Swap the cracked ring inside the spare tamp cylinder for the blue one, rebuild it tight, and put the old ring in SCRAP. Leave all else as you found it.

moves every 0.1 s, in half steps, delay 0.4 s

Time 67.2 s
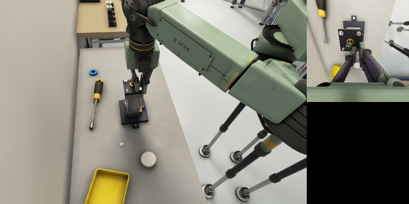C551 R497603348500600500595500531006e566554290

R498500499500620500500e494510499
R498500499500620500500e497502501
R499500502500620500500e496506500
R499500502499616502500e502494501
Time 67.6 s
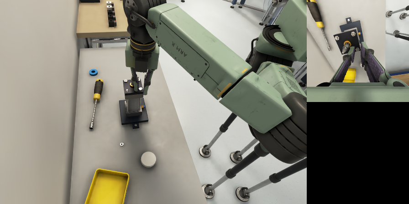C551 R498603348500600500599500484016e563561289

R499500502499618502500e498504499
R499500502500610500491e502494501
R499500502500570500500e505486503
R501498503500528500500
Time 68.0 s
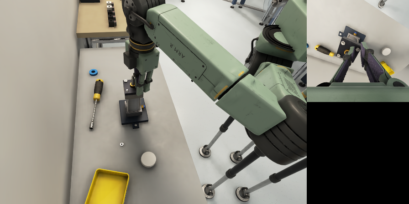C551 R498603348500600500540500408015e562562289

hold
R501500503
hold
hold
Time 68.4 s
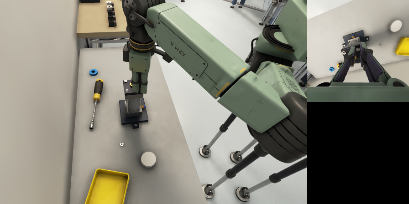C551 R497602348500600500486500401010e563561289

hold
R499500502500500500497
hold
hold
R497500501500448500500
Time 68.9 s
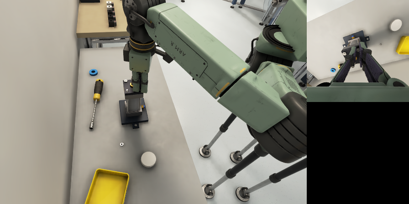C551 R498603349500600500486500401007e563561289

R498500499500398500500
R498500499500382500500
R498500499500382500500e512476504
R499500497500380500500e504494500
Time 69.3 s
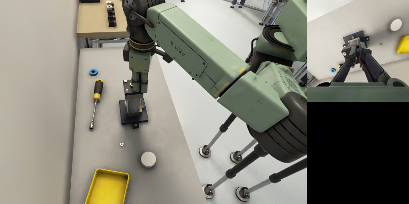C551 R498603349501600500500500400006e563559289

R499500497500382500500e504496500
R499500497500384500500e500502500
R499500497500382500500e504496500
R501500498500380500500e501502498
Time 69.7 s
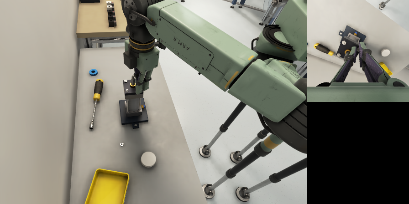C551 R497603349500600500578500438006e565554290

R501500498500396500509
R503500499500480500500
R503500499500570500500
R500500500500610500500
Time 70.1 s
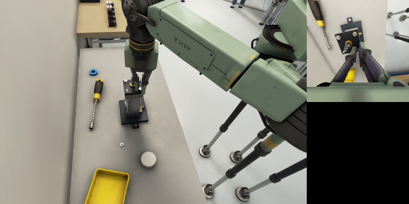C551 R497603348500600500599500511006e566553290

R500500500499616502500
R500500500499618502500e489520499
R499500502498618499500e493508501
R499500502498616499500e496498503
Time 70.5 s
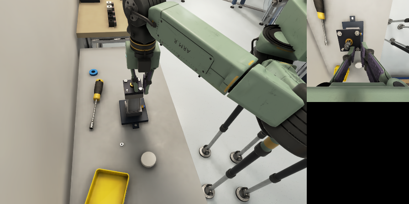C551 R498602348500600501600500494016e564559289

R499500502500618500500e496506500
R500500500500618500500e500500500
R499500502500610500491e496506500
R499500502500568500500
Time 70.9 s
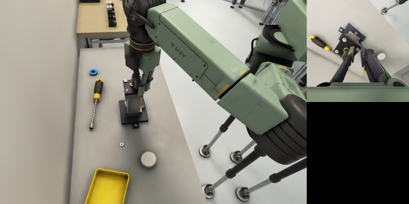C551 R498602348500600500559500419015e562562289

R498500504500520500500
R499500502500456500500
R497500501500406500500
R498500499500384500500e523450508
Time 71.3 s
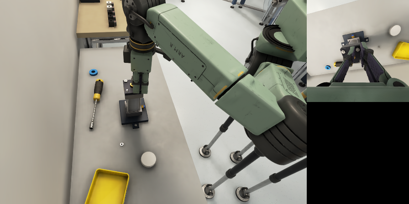C551 R498602349500600500489500401009e561564289

R498500499500378500500
R499500497500380500500e512478504
R499500497500384500500e504494502
R499500497500382500500e502498501
